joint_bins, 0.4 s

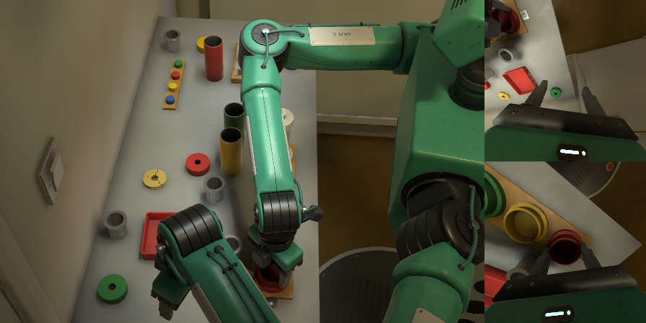R joints 94 -15 -101 96 -88 77 -124, 345 219 36, 0 0 -100, -82 58 0, 58. L joints 120 79 -105 121 98 -91 28, 474 399 210, 17 -4 -99, 25 97 0, 71. Torso joints 546. Camera 267 815 1085, 15 -63 -76, -97 -24 1

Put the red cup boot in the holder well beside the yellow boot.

128 128 128 128 128 128 128 165 128 128 128 128 128 128 128 163 128
